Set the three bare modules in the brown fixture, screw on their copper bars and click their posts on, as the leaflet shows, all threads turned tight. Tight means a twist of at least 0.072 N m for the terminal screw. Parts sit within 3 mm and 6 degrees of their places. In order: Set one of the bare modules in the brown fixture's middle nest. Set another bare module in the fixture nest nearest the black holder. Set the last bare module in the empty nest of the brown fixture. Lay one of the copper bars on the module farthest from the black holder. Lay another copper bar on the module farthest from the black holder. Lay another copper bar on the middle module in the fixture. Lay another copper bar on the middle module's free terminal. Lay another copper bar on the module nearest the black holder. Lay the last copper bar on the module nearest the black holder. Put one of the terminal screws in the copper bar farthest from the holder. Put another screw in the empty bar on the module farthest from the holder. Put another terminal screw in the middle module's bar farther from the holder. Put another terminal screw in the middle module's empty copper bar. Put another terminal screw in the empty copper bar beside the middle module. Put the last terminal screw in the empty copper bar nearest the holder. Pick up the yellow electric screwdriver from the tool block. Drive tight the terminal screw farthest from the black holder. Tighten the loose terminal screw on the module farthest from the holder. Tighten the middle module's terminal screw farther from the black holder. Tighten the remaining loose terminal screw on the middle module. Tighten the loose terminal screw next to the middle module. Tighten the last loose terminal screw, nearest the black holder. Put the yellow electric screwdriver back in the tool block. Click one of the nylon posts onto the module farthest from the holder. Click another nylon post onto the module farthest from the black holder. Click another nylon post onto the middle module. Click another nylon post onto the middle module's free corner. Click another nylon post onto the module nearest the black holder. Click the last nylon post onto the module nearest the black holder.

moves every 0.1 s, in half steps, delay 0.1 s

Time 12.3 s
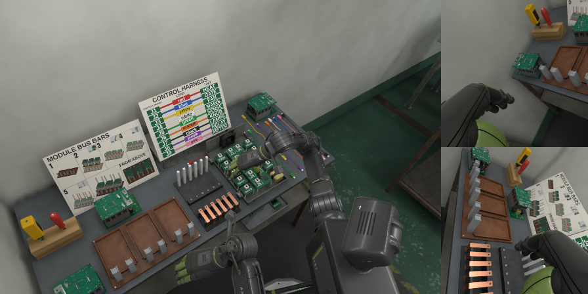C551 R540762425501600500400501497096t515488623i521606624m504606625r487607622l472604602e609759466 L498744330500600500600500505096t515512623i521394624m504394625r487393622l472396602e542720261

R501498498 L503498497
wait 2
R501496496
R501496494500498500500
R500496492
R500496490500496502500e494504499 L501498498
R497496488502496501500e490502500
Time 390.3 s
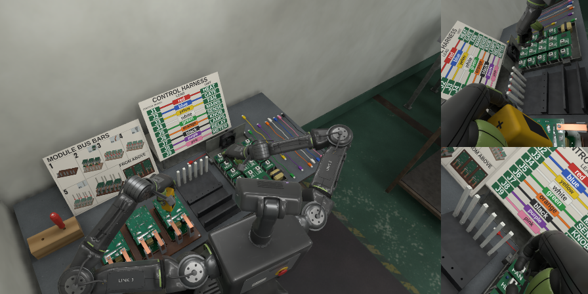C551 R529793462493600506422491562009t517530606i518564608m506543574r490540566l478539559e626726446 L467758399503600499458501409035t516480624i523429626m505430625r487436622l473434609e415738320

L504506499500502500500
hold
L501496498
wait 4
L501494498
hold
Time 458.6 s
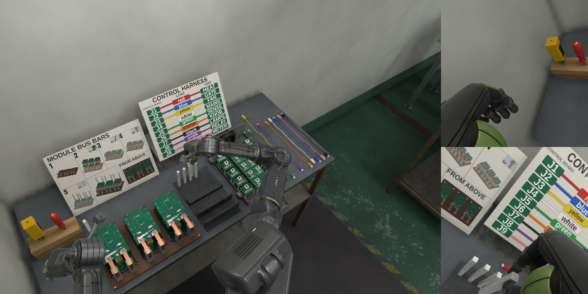C551 R484779455500600500443500582000t515537624i516558625m507545563r490542556l478542551e571754442 L407740329500600500599500487065t515494624i521413625m504413625r487413622l472410609e447715253

R428482431
R421490435500500500500
R417494436e404432494
R417496436e407436487
R419494437e407446479
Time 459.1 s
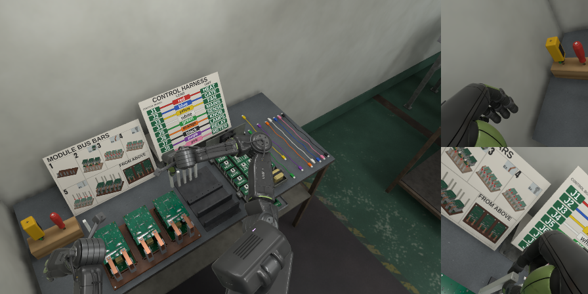C551 R461776435501600500443500582000t515537624i516558625m507545563r490542556l478542551e543733444 L407740329500600500599500487065t515494624i521413625m504413625r487413622l472410609e448715253

R419496437
R419496437
R417496436
R417496436
R419496437e410478450
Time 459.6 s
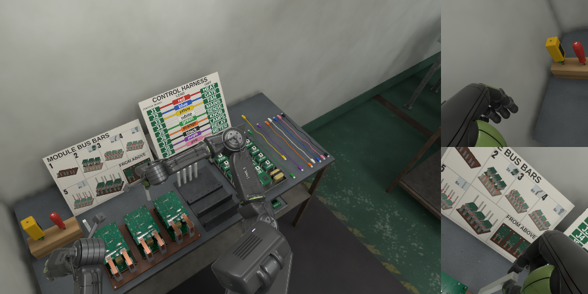C551 R440775420501600500443500582000t515537624i516558625m507545563r490542556l478542551e522725437 L407740329500600500599500487065t515494624i521413625m504413625r487413622l472410609e448715254

R419496437e412482443
R419496437e415490438
R422496440e421498437
R434498448
R449502461
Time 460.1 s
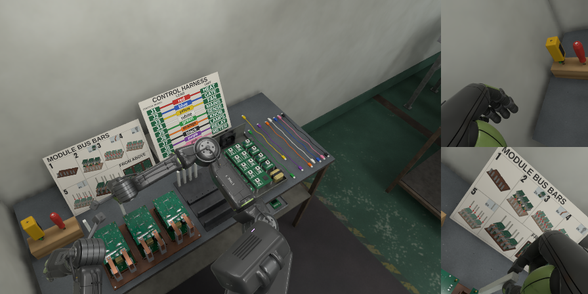C551 R418775403501600500443500582000t515537624i516558625m507545563r490542556l478542551e499721421 L407740329500600500599500487065t515494624i521413625m504413625r487413622l472410609e448715254

R467506473
R480508484
R492504492
hold
hold
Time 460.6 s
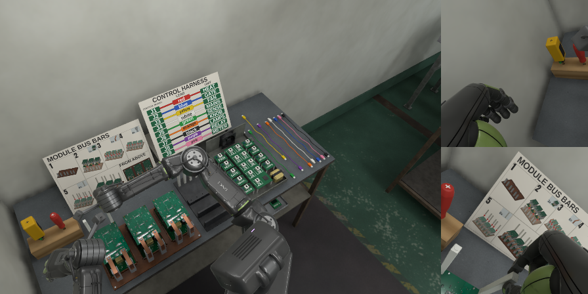C551 R409777397500600500443500582000t515537624i516558625m507545563r490542556l478542551e491723414 L407740329500600500599500487065t515494624i521413625m504413625r487413622l472410609e448715253

R502498500
hold
R502502501
R502506501
R503510503
R501510506
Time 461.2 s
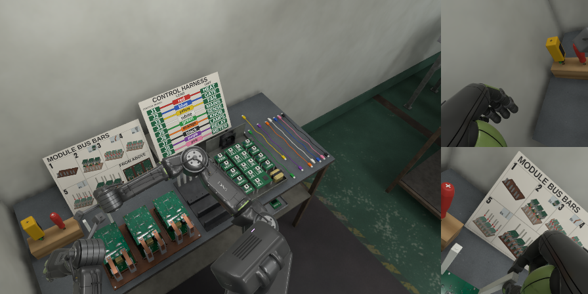C551 R409778397500600500443500582000t515537624i516558625m507545563r490542556l478542551e491723414 L407740329500600500599500487065t515494624i521413625m504413625r487413622l472410609e448715253

R501508506
R503506503
R504508501
R502508501
R502506500
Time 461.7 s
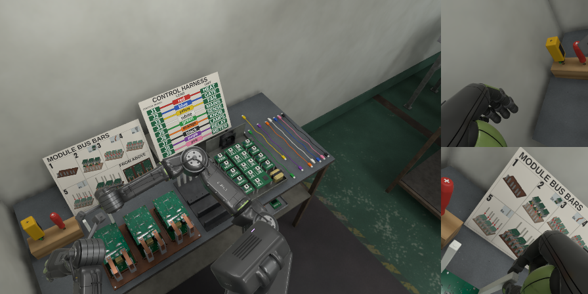C551 R409782398500600500443500582000t515537624i516558625m507545563r490542556l478542551e491725415 L407740329500600500599500487065t515494624i521413625m504413625r487413622l472410609e448715253

R501504498
hold
hold
R502498500t503512496r500501500
hold
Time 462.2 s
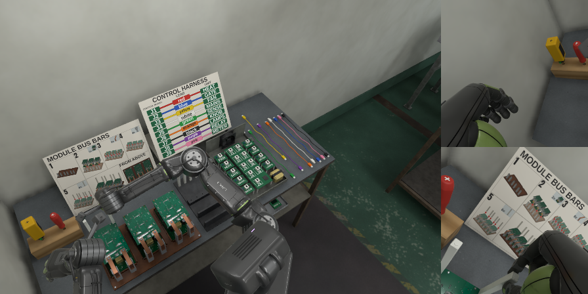C551 R409783398500600500443500582000t515537624i516558625m507545563r490542556l478542551e491725415 L407740329500600500599500487065t515494624i521413625m504413625r487413622l472410609e448715253

hold
hold
R504498499
hold
hold
hold
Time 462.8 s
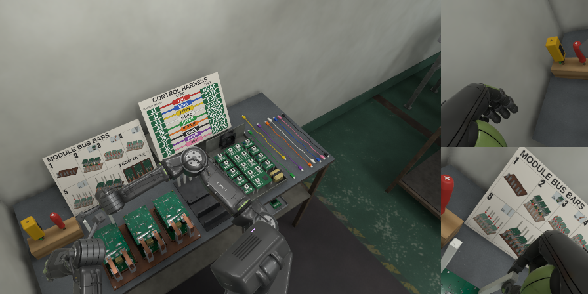C551 R409783398500600500443500582000t516537624i516558625m507545563r490543556l478542551e491725415 L407740329500600500599500487065t515494624i521413625m504413625r487413622l472410609e448715253

hold
R503498497
R505498497502498501500
R507498496503496503500
R507498496503498505500
R505498495503498505500
R505498495
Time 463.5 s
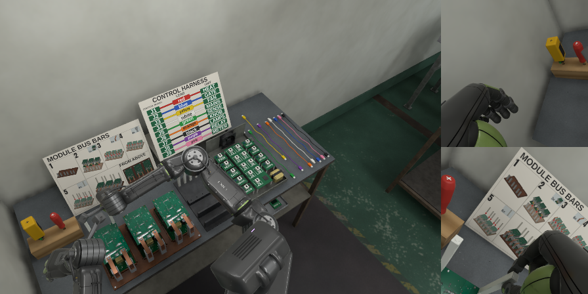C551 R410783398497600502442497581000t516537624i516558625m507545563r490543556l478542551e492725416 L407740329500600500599500487065t515494624i521413625m504413625r487413622l472410609e448715253

R503498497502498501500
Rt501509497i501491497
Rt500503499i500497499
Rt500499500i500501500
Rt500497500i500503500
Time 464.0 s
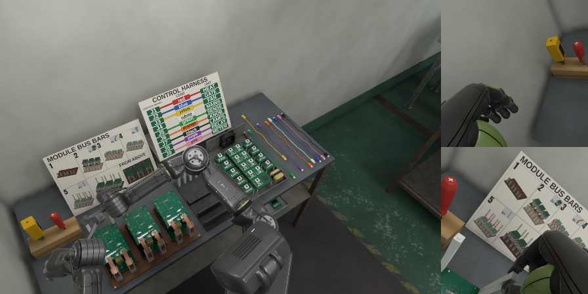C551 R410783398496600504441495581001t516536624i516558625m507545563r490543556l478542551e492725416 L407740329500600500599500487065t515494624i521413625m504413625r487413622l472410609e448715253

Rt500495500i500505500
Rt500493500i500507500m500498503r500499502l500499504
Ri499504500m500497505r500498506l500499503
Rt499497500m500500506r500499504l501498506
Rm500500506r500499503l500499503
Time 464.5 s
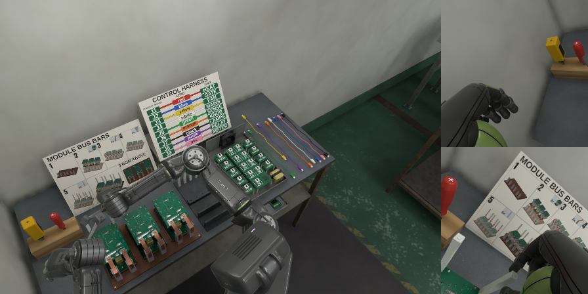C551 R410783398496600503441495581010t516529624i515565625m507543566r490541560l478541554e492725416 L407740329500600500599500487065t515494624i521413625m504413625r487413622l472410609e448715253

Rr500498504
Rl500500502
Rm499500502
Rm499500502r500500502
Rm500500502l500500502
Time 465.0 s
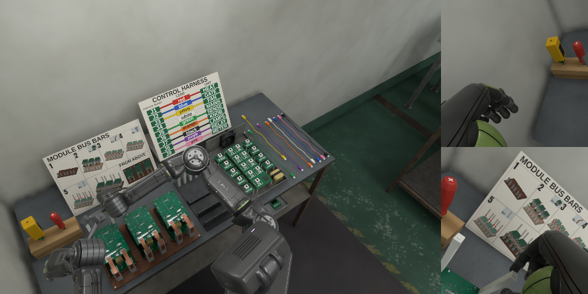C551 R410783398496600503441495581011t515528624i515565625m506543573r490539565l478540558e492725416 L407740329500600500599500487065t515494624i521413625m504413625r487413622l472410609e448715253

Rm500500502r500501501
Rr500501501
R502488500l501499501
R502478500e503486495
R503462497
R506456492
R513468485
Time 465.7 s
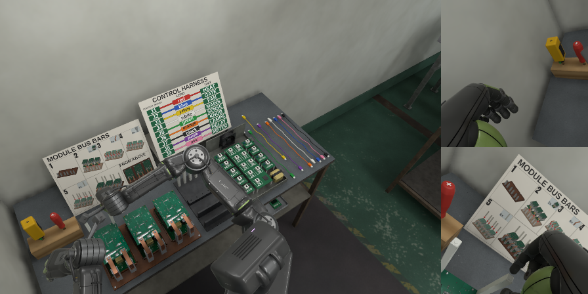C551 R410778397496600503441495581011t515529624i515565625m506543574r490540566l479539560e493721415 L407740329500600500599500487065t515494624i521413625m504413625r487413622l472410609e448715253

R517490477
R514506482
R506512492
R501516498
R502514500
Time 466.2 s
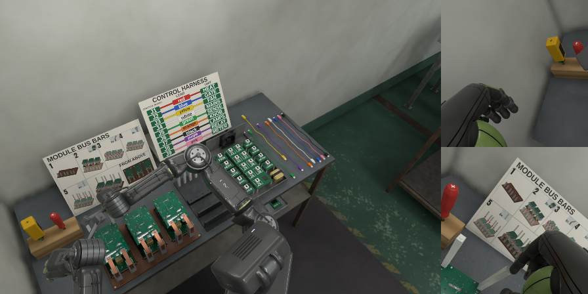C551 R413777394496600504441495581011t515529624i515565625m506543574r490540566l479539560e494721415 L407740329500600500599500487065t515494624i521413625m504413625r487413622l472410609e448715253

R502512500i500501500
R504514499i500501501
R502514500i499502501
R502514500i499503502
Ri499504502
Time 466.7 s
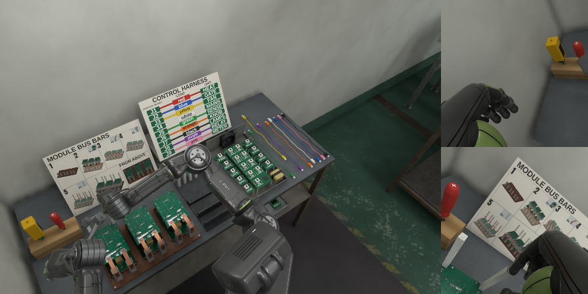C551 R412778394495600504441494581009t515529624i516563624m506543574r490540566l479539560e493722416 L408740329500600500599500487065t515494624i521413625m504413625r487413622l472410609e448715254

Ri499505502
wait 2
R502518501i500504501
R502520501
Ri500505501
hold
Ri499505501
